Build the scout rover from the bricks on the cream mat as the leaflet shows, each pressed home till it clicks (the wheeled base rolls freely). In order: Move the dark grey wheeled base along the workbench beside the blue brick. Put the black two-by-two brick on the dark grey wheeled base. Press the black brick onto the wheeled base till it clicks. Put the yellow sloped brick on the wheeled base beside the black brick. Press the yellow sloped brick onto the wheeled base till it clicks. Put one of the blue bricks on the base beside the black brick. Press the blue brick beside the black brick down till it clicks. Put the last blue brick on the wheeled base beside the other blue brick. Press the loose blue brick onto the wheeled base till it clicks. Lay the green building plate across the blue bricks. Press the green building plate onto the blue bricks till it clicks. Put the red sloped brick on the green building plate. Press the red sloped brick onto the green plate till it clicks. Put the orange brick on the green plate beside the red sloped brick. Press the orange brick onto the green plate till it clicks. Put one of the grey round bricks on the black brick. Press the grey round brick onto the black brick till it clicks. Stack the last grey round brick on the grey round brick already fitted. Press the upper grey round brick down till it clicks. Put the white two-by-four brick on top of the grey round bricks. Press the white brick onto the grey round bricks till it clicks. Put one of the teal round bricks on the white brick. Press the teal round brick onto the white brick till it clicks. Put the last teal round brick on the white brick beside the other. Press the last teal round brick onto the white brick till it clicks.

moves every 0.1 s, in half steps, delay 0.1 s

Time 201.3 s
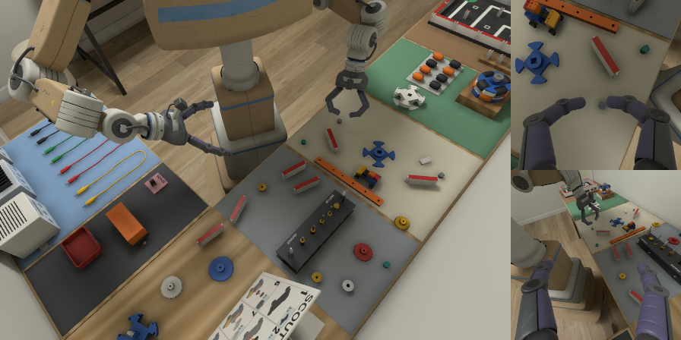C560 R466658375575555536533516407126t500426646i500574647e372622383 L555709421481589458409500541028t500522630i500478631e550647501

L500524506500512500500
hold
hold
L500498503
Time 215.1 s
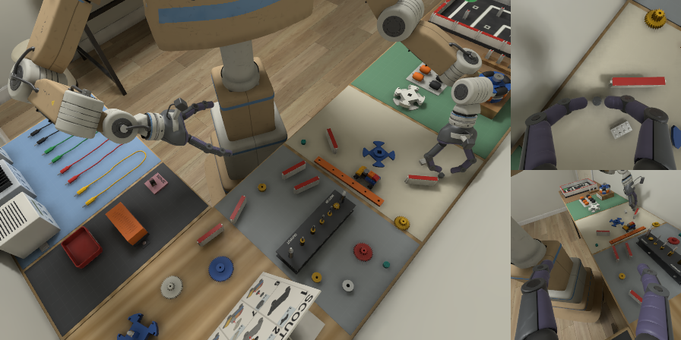C560 R466659374575555536533516407126t500426646i500574647e372622383 L620711366493587451401500513023t500520630i500481631e583636439

L497496503
hold
Lt500496500i500505500
Lt500495500
Li500505500
Lt500497500i500505500
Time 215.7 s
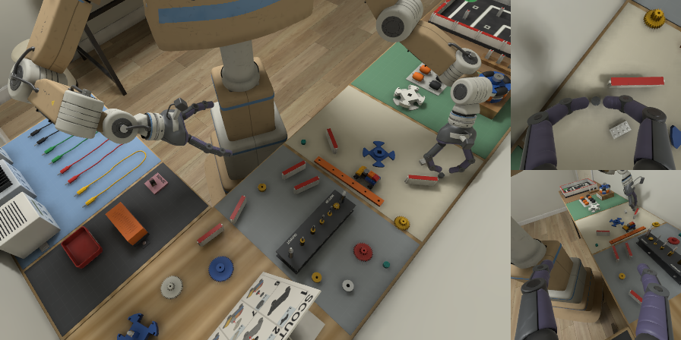C560 R466659374575555536533516407126t500426646i500574647e372622383 L620711366493587451401500513014t500516630i500485631e583636439

Lt500497500i500505500
Lt500497500i500505500
Lt500496500i500505500
Lt500496500i500505500
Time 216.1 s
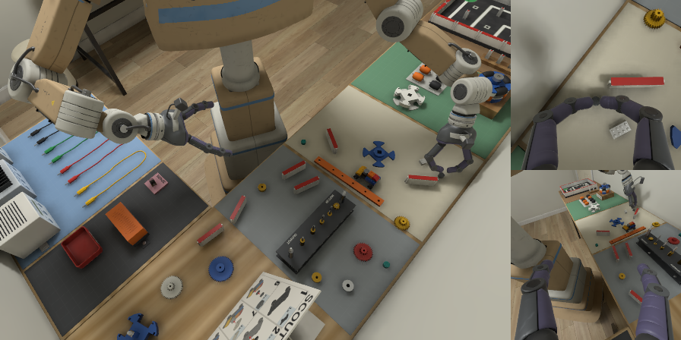C560 R466659374575555536533516407126t500426646i500574647e372622383 L620711366493587451401500513006t500513630i500490631e583636439

Lt500496500i500505500
Lt500496500
Lt500496500
Lt500499499i500503499
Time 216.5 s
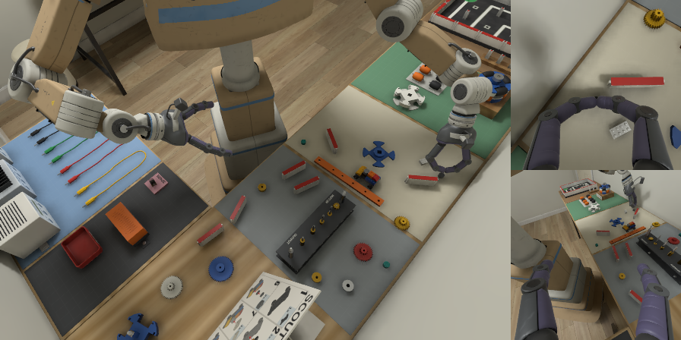C560 R466659374575555536533516407126t500426646i500574647e372622383 L620711366493587451401500513000t500508631i500494631e583636439

Lt500498498i500505497
L499500501
L499506501500502500500
L499510501i500504498
L500514503499500499500
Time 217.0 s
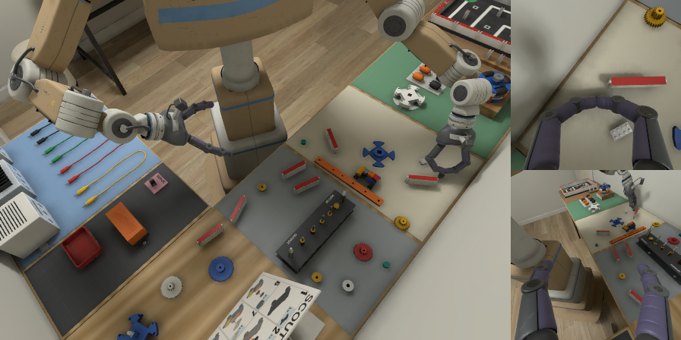C560 R466659374575555536533516407126t500426646i500574647e372622383 L620713365493587451401499514000t500508630i500495631e584635438

L500512503
L500508503
L497504503t500499499
Lt500496498i500507497
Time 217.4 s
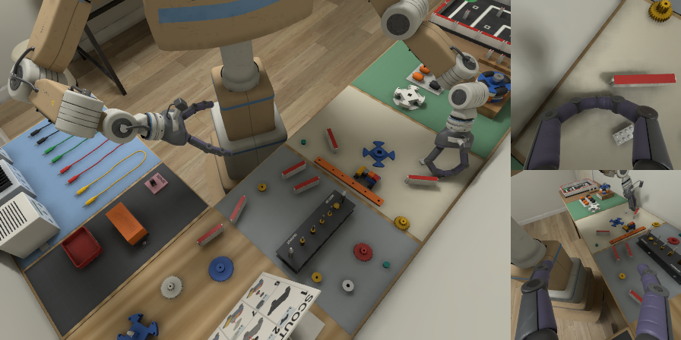C560 R466659374575555536533516407126t500426646i500574647e372622383 L621716365494586450401500514000t500508630i500495630e585633437

Lt500494496i500510494
Li500511494
Lt500494497i500510494
L497500508
L501500513
L504500519
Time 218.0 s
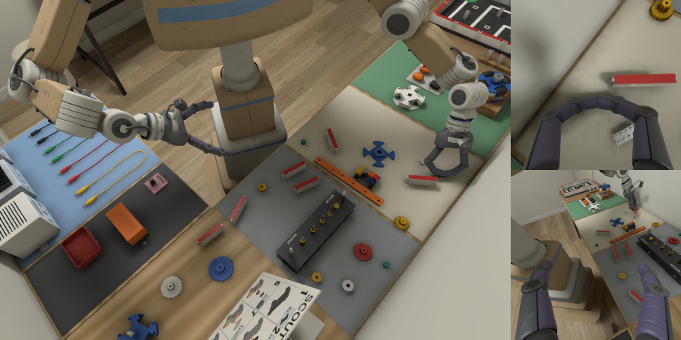C560 R466659374575555536533516407126t500426646i500574647e372622383 L621716366493586450401500514000t500508629i500496630e586634437

L505500523
L503500521
L504500519
L501500513
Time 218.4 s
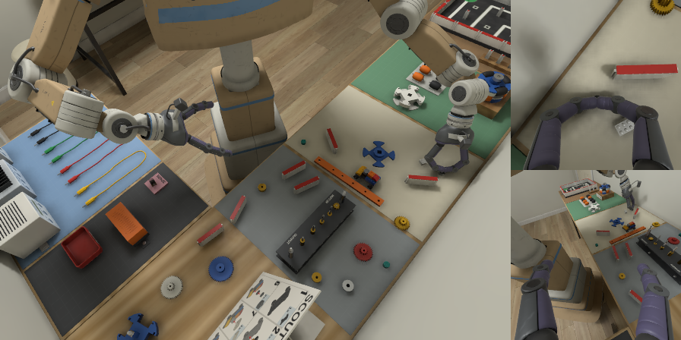C560 R466659374575555536533516407126t500426646i500574647e372622383 L622716369493586450401500514000t500508629i500496630e586634440

hold
hold
L497494506t500495497i500508495
L497488506t500501499i500500498
